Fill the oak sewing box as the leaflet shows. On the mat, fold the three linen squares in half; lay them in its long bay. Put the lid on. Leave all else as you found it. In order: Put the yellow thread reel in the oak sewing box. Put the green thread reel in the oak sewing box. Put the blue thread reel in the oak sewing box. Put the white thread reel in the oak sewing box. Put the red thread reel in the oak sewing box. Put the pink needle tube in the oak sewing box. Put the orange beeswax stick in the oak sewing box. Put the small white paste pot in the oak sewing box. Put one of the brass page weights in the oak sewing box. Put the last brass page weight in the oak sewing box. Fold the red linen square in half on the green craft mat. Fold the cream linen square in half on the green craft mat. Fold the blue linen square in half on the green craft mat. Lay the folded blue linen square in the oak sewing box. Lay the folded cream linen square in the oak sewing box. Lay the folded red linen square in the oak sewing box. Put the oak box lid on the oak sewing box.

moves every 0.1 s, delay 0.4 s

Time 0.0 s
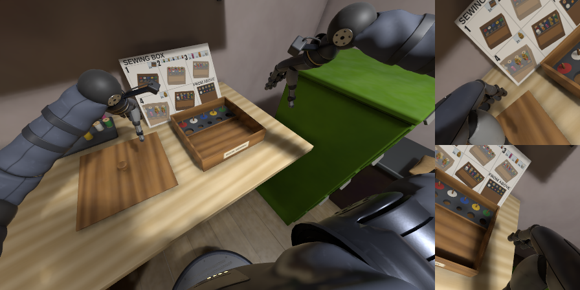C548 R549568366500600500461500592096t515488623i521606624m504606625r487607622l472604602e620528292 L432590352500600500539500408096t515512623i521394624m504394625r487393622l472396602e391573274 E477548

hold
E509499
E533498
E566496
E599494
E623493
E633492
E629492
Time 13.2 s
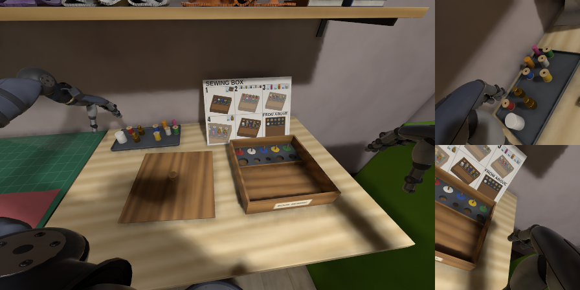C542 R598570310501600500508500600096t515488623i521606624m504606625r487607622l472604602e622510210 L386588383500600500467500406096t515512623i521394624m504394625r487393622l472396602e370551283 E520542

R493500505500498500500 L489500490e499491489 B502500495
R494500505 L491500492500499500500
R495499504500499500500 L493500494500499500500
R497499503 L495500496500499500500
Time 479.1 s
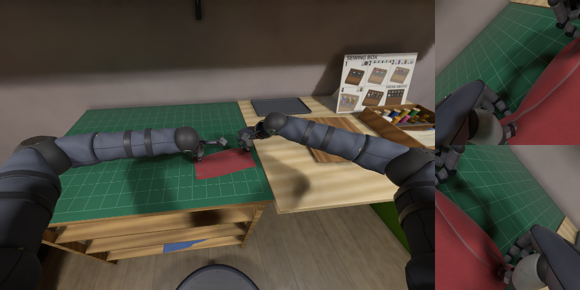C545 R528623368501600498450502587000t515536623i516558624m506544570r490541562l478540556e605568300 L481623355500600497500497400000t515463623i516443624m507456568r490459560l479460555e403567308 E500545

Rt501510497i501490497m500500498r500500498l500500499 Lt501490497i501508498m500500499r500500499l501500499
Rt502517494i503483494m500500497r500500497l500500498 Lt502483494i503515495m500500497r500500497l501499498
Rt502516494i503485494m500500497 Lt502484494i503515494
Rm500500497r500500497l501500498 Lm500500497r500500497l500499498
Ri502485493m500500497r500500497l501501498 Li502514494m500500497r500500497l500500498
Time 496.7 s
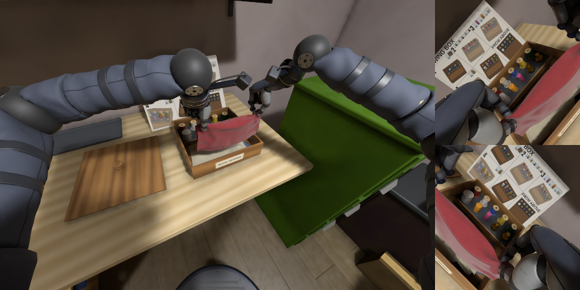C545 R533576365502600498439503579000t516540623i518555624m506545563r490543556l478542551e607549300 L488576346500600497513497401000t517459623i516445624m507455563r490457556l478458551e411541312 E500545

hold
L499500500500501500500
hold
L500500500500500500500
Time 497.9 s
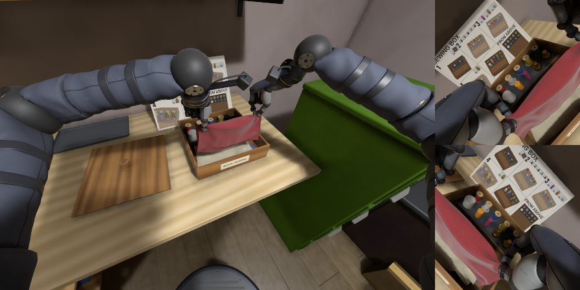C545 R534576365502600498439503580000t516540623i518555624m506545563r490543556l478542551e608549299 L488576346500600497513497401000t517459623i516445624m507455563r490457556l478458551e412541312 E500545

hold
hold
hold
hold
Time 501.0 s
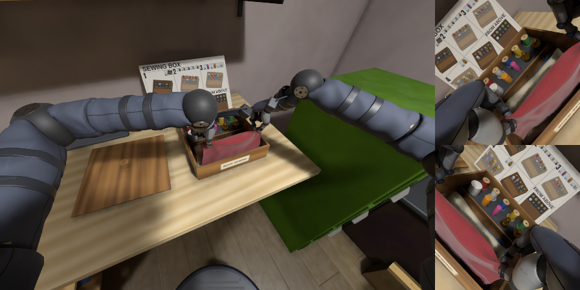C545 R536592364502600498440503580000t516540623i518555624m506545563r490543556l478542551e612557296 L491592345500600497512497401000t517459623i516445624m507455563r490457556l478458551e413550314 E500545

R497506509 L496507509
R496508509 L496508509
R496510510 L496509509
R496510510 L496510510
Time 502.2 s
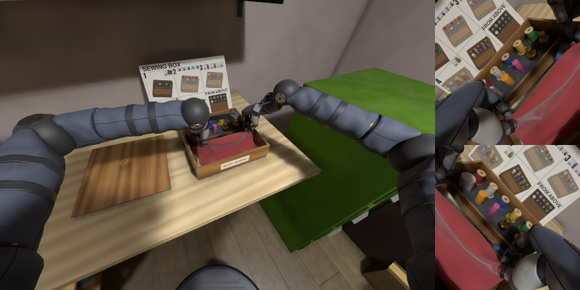C545 R531604376502600498440503580000t516540623i518555624m506545563r490543556l478542551e602562304 L485604358500600497512497401000t517459623i516445624m507455563r490457556l478458551e410556312 E500545

R496510509 L496510509
R497508507 L497508507
R498505505 L498505505
R499504504 L498504504
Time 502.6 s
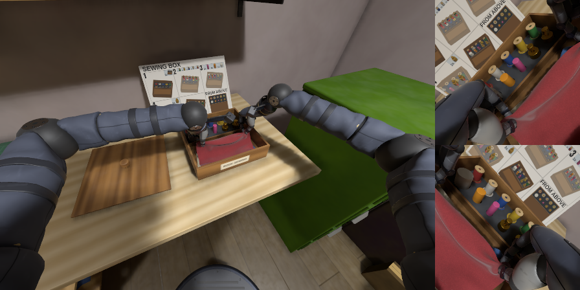C545 R529609381502600498440503580000t516540623i518555624m506545563r490543556l478542551e598564306 L484609362500600497512497401000t517459623i516445624m507455563r490457556l478458551e409559312 E500545

R498504504 L498504504
R498504504 L498504504
R498504504 L498504504
L499503502
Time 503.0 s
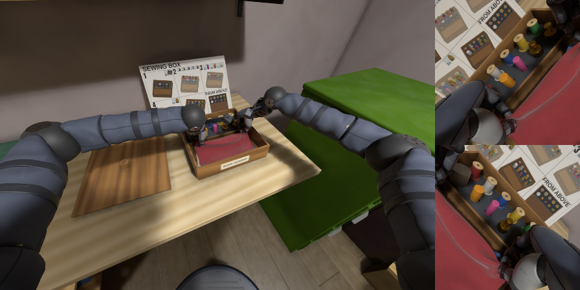C545 R528612384502600498440503580000t516540623i518555624m506545563r490543556l478542551e596565307 L483612365500600497512497401000t517459623i516445624m507455563r490457556l478458551e409560312 E500545

hold
hold
hold
hold
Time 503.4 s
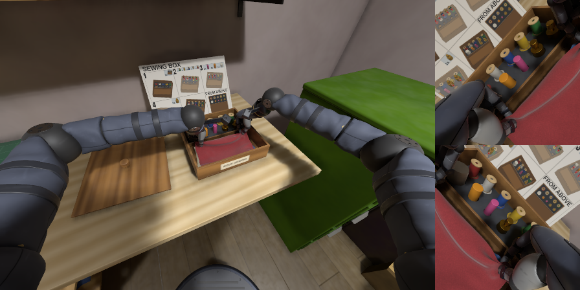C545 R527614385502600498440503580000t516540623i518555624m506545563r490543556l478542551e594566308 L482614367500600497512497401000t517459623i516445624m507455563r490457556l478458551e409561312 E500545

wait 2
Rt501513495i501487495m500500501r500500501 Lt500487495i502514494m500500501
Rt500503498i499496498m500499505r500498503l501498503 Lt500497499i501504498m500501505r500500503l501502502
Rt499492501i497506501m500501507r500498505l501498506 Lt499508501i499494501m500501510r500504506l500501505
Rt499489501i497510501m500499509r500498508l501498507 Lt499512501i499490501m500500507r500503508l500502505
Rt499488502i497512502 Lt498514501i498489501m500500503
Rt500494501i499506501r500500504l500499503 Lt499507501i499494501m499500502r500500504l500500502
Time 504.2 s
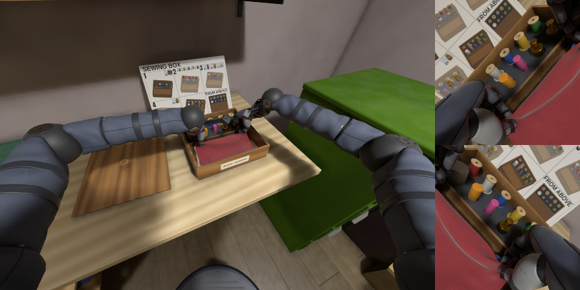C545 R527614386502600498440503580000t516540623i518555624m506545563r490543556l478542551e594566308 L482614367500600497512497401000t516459623i516445624m507455563r490457556l478458551e409561312 E500545

Rm500500502r500500502 Ll501500502
Lm500500502
L500499500i500501500m500500502l501500502
R500499500
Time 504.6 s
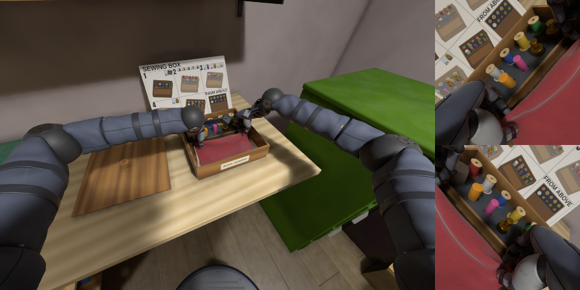C545 R527614386502600498440503580008t515531624i515563625m507544572r490540564l479540558e594566308 L482614367500600497512497401008t515469624i515437625m507456571r490460564l478461556e409561312 E500545

R500498500 L500498500
R500497500 L500498500
R500496500 L500496499
R501492498 L501492498
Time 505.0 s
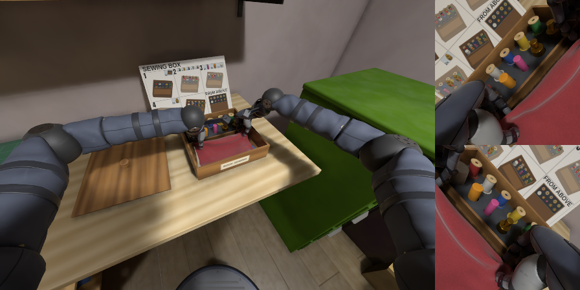C545 R527614386502600498440503580011t515529624i515565626m507544574r490540566l479539559e594566308 L482614367500600497512497401011t515472624i515435626m506457574r490460566l479461559e409561312 E500545

R501489497 L501489497
R501489497 L501489497e501491501
R501492493498500500500 L503491495499500499500
R501496487495499501500 L507496490497501496500
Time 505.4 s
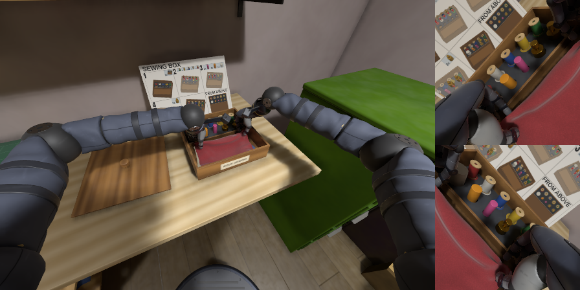C545 R527613386502600498440503580011t515529624i515565626m507544574r490540566l479539559e594566308 L482613367500600497512497401011t515472624i515435626m506457574r490460566l479461559e409561312 E500545

R500499482493499501500 L510500486496501494500
R500501481493499501500 L511501485496501494500
R500501481493499501500e507497496 L511500485496501494500
R501500481492499502500 L511500486496502494500
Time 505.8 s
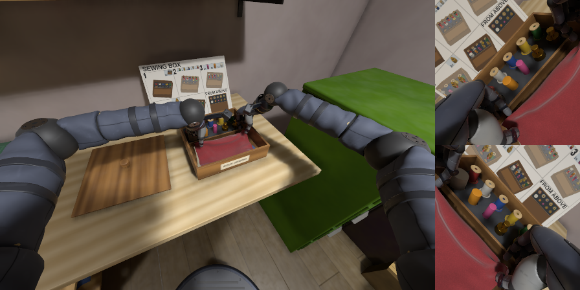C545 R528609382501600495440505580011t515529624i515565626m507544574r490540566l479539559e596564307 L484608364503600495511495401011t515472624i515435626m506457574r490460566l479461559e409558312 E500545

R501500485494500501500 L508500489496501496500
R500500493 L504500494498500498500
R500500498499500500500
hold
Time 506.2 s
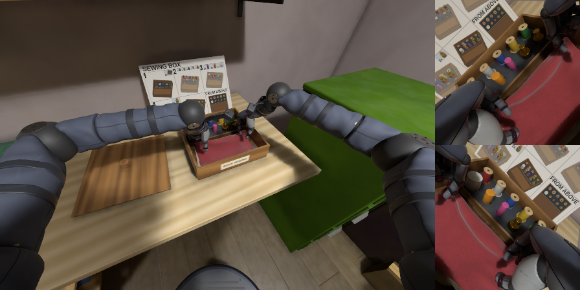C545 R527609375500599486439511578011t515529624i515565626m507544574r490540566l479539559e598563306 L488608358511599490509489401011t515472624i515435626m506457574r490460566l479461559e408560312 E500545

hold
R499508500 L500508501
R498516501 L500516501
R498520501 L500520501
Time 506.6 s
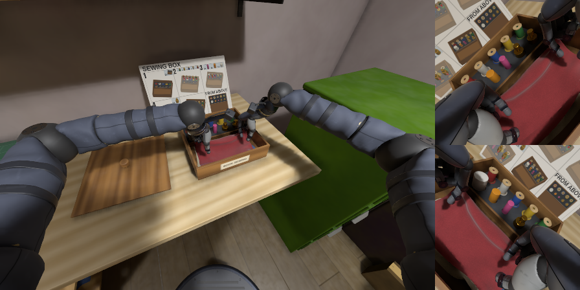C545 R528609371499598482439514578011t515529624i515565626m507544574r490540566l479539559e599563305 L490608356513598488508486401011t515472624i515435626m506457574r490460566l479461559e408561312 E500545

R499518501 L500518502
R500512500 L501513501
R500507500 L501506500
R500504500 L500504500e499497500
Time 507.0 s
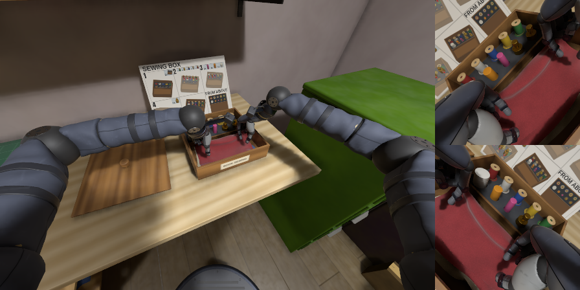C545 R527613372499598482438514578011t515529624i515565626m507544574r490540566l479539559e599565305 L490613356513598487508486401011t515472624i515435626m506457574r490460566l479461559e408562311 E500545

R499504500 L499504500e499497500
R500503500 L499504500e500500500
R500503499 L500503499e501503500
R501502498 L501502498
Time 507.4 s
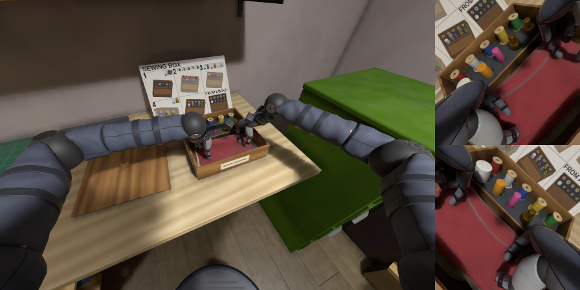C545 R527618372499598482438514578011t515529624i515565626m507544574r490540566l479539559e598568305 L490618357513598488508486401011t515472624i515435626m506457574r490460566l479461559e409565311 E500545

R501501497 L502501497
R502500497 L501500497i500500499
R502500497 L501500497
R501500496 L501500497
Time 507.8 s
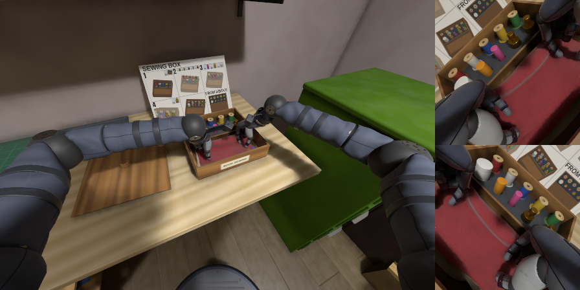C545 R527619372499598482438514578011t515529624i515565626m507544574r490540566l479539559e598568305 L490619356513598488508486401011t515472624i515435626m506457574r490460566l479461559e409565311 E500545

R501500496 L502500496
R501500496 L502500496
R502500497 L501500497
R502500497 L501500497
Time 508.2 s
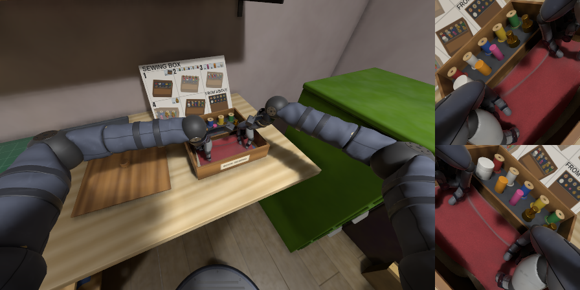C545 R528619371499598482439514578011t515529624i515565626m507544574r490540566l479539559e599568304 L491619355513598488508486401011t515472624i515436625m506457574r490460566l479461559e409566311 E500545

R501500496 L501499497i500499501
hold
hold
hold
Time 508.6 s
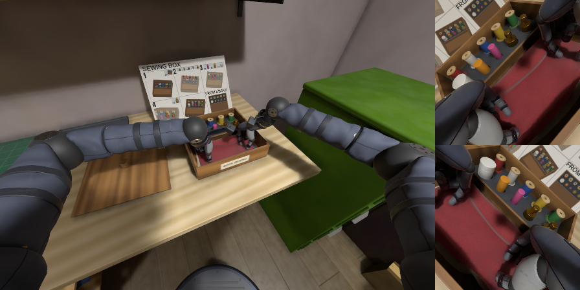C545 R528619369499598482439514578011t515529624i515565626m507544574r490540566l479539559e601568303 L491619354513598488508486401011t515472624i515435625m506457574r490460566l479461559e409566311 E500545

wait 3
R500499500
R500496500 L500496500
R500492500 L500493500
R500490500 L500491499
R500488500 L500489499
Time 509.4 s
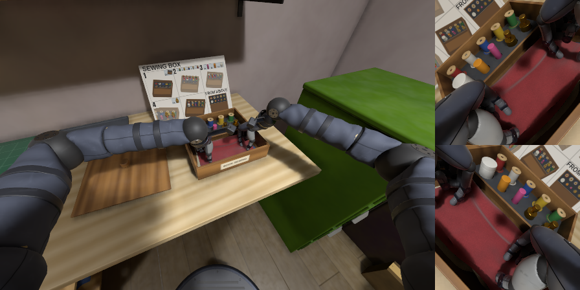C545 R528619368499598482438514578011t515529624i515565626m507544574r490540566l479539559e601568303 L491619353513598488508486401011t515472624i515434626m506457574r490460566l479461559e409566311 E500545

R500479500e501489501 L500479501
R500470500e501482502 L500469502
R500465499 L499464501
R501465498t500498500i500502500 L496466500t500504500i499497500
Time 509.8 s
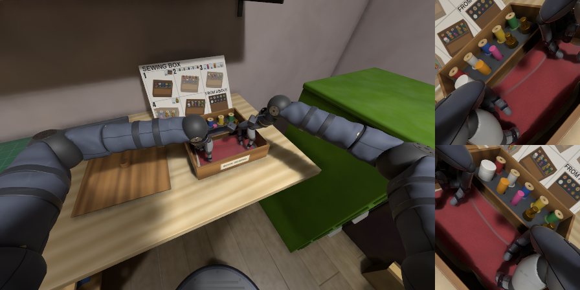C545 R528617368499598482438514578011t515529624i515565626m507544574r490540566l479539559e602567303 L491617353513598488508486401011t515472624i515434626m506457574r490460566l479461559e409565311 E500545

R504467494503500501500 L483472499502502501500
R508471489505500501500t500497500i500503500 L469479496505503503500t500503500i500497500e473487487
R511473485506500501500t500496500i500503500 L462482494506503504500t500505500i500495500e468486482
R511472485507501501500 L461482494506503504500t500502500i500497500
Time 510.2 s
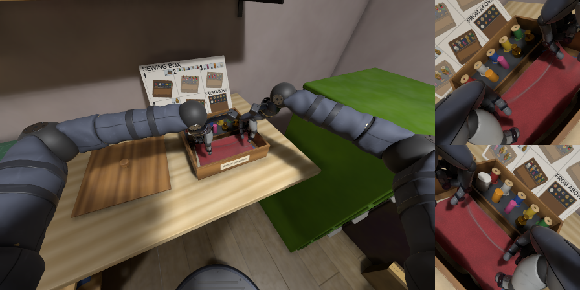C545 R528604368499598482439513578011t515529624i515565626m507544574r490540566l479539559e602560304 L491603354513598488508487401011t515472624i515434626m506457574r490460566l479461559e408558312 E500545

R512473486507501501500t500496500i500504500 L462482495505504503500t501508500i500492500
R511474486506500501500 L461484495505504503500t500502500i500498500
R512482483504500500500t500496500i500504499 L455492495503504503500t500508500i500492500
R513489480 L450500495501504502500t500502500i500498500
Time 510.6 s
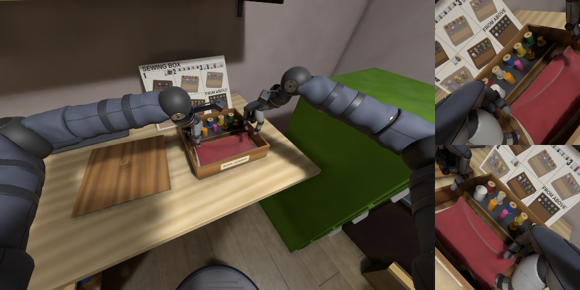C545 R531593364498599488438508578015t515526624i515568626m507544574r490540566l479539559e607557300 L480595352510599493505493400017t515476625i515431626m506457574r490460566l479461559e399553307 E500545

R514492479501500499500t500496500i500503500 L447503495500504502500t500508500i500492500
R514492479t500496500i500504500 L447503495500504502500t500502500i500499500
R514493479500500499500 L448504495500504502500t500508500i500492500e472500456
R514493479500500498500t500497500i500504500 L448504495500504502500t500503500i500498500
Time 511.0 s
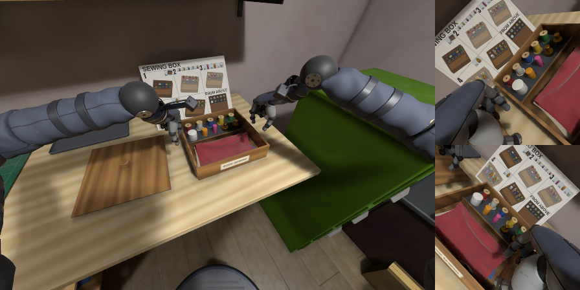C545 R536582358497600498439500579021t515522624i515572626m507544574r490540566l479539559e615554293 L462589351505600500500500400026t515481625i515425626m506457574r490460566l479461559e385552296 E500545

R514493479501500498500t500497500e512494482 L447503495500504502500t500508500i500492500
R513493480 L449504495500504501500t500504500i500496500
R510496485 L462507495t500507500i500494500
R507499490 L477511496500501501500t500506500i500495500
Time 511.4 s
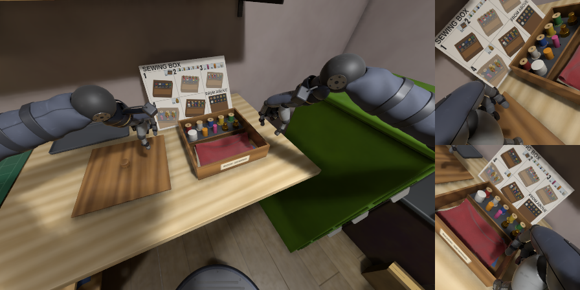C545 R542579349498600499439499579028t515517624i515576625m507544574r490540566l479539559e621553285 L440591349502600500494500400035t515487625i515419626m506457574r490460566l479461559e371553278 E500545

R506501493 L484513498
R506500493 L485513498t500504499i500496499
R505500492 L484512497500501500500
R504499492 L485511497t500502500
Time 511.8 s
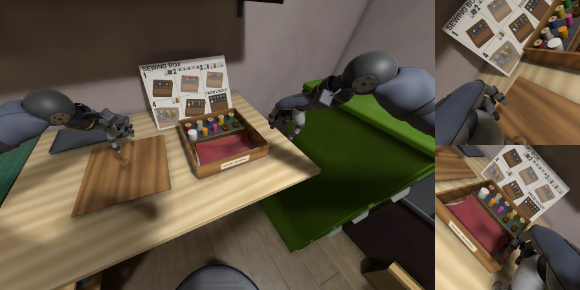C545 R548576341500600501439499580032t515515624i515579625m507544574r490540566l479539559e626551278 L419592347501600500488500401045t515494625i515412626m506457574r490460566l479461559e364554262 E500545

L491508498
R501500499 L497503500
hold
hold
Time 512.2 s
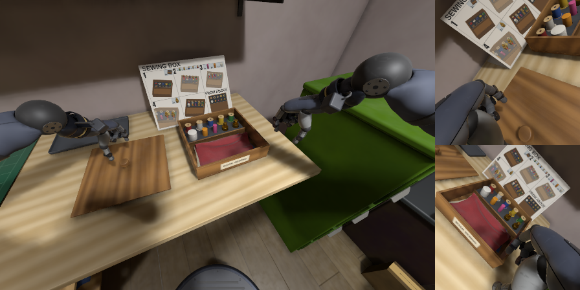C545 R550576337500600500439500579032t515515624i515579625m507544574r490540566l479539559e628551274 L411598345500600500487500401054t515500624i515406625m506457574r490460566l479461559e362555255 E500545

hold
Lt500501500i501498500m500500504
Lt500504500i504494500m499498520
Lt500508499i506494500m499478541
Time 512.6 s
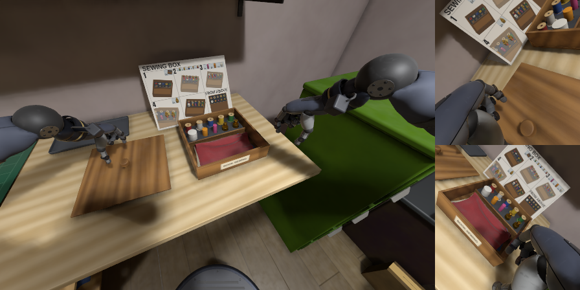C545 R551576337500600500439500579032t515515624i515579625m507544574r490540566l479539559e628551273 L410600345500600500487500401055t515501624i515406625m506457574r490460566l479461559e362555254 E500545

Lt501509498i506492499m500445544
Lt501507499i505496500m501447529
Li503496500m501460509
Lt500502500i501498500m501482500
hold
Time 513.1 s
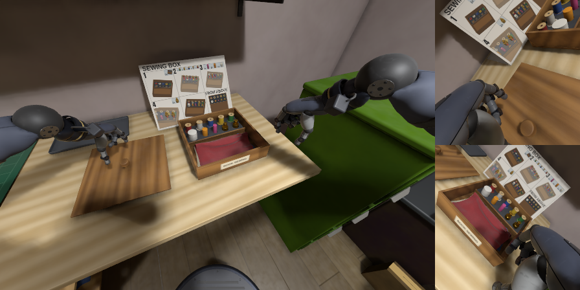C545 R551576337500600500439500579032t515515624i515579625m507544574r490540566l479539559e628551273 L410600345500600500487500401076t515508624i521399625m505436617r490460566l479461559e362555254 E500545

hold
L500509499t500496501i500506501m500504500
L501519498t500491501i500510501m500509500
L501524498i500507501m500512500
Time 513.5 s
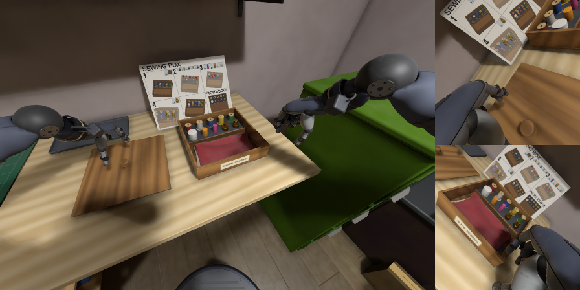C545 R551576337500600500439500579032t515515624i515579625m507544574r490540566l479539559e628551273 L410600345500600500487500401096t515513623i523395625m506395626r490460566l479461559e362555254 E500545

L500522499t500490501i500507500m500512500
L500516500m500505500
L500511500t500494500i500507500m500505500
L500509500t500496500m500505500
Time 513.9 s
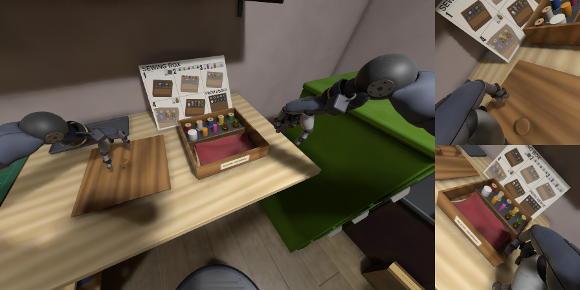C545 R551576337500600500439500579032t515515624i515579625m507544574r490540566l479539559e628551273 L410606345500600500487500401087t515505624i523403626m506402625r490460566l479461559e362556254 E500545

L500509499t500493500i501507500
L500508499t500496500i501504500m500505500
L500508500t500493500i500507500m500505500
L500508500t500497500i500504500m500505500
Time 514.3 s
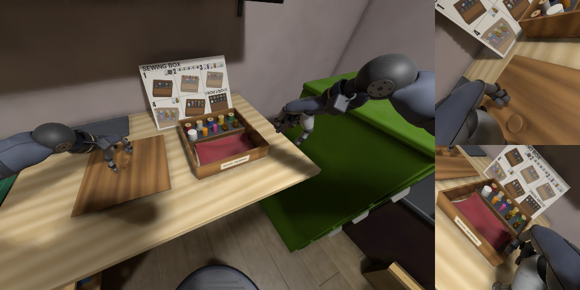C545 R551576337500600500439500579032t515515624i515579625m507544574r490540566l479539559e628551273 L410612345500600500487500401073t515498625i523410626m506409625r490460566l479461559e362557254 E500545

L500508500t500496500i500504500m500505500
L500505500t500496500i500503500m500504500
hold
Lt500499500
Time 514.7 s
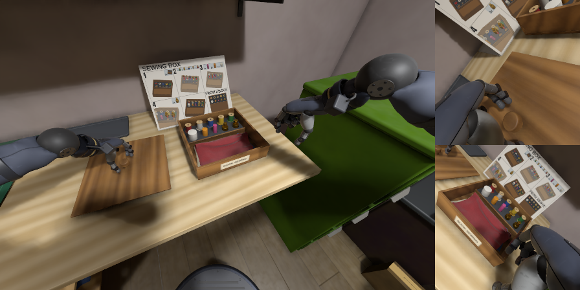C545 R551576337500600500439500579032t515515624i515579625m507544574r490540566l479539559e628551273 L410615345500600500487500401060t515491625i524417626m506416625r490460566l479461559e362558254 E500545

Lt500494499i500504499m500504499r500500499l500500499
L500500500t500498500i500502500m500501500r500499500l500501500
Lt500498500i500503500m500502500r500500501
Lt500495500i500503500m500502500r500500501l500500501
Lt500488498i499506499m500506499r500500497l500499498
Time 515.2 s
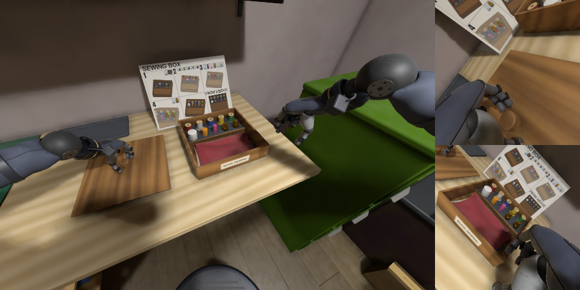C545 R551576337500600500439500579032t515515624i515579625m507544574r490540566l479539559e628551273 L410617345500600500487500401052t515487625i524420626m506421625r490460566l479461559e362558254 E500545

Lt500498500i500502500m500501500r500500499l501500500
Lt500493499i500505499m500504499r500500499l501500499
Lt500501500i501500500m500500501r500500502l500500501
Lt500492499i500503500m500504500r500500499l500500499
Lt500502501i500498501m500499501r500500501l500500501
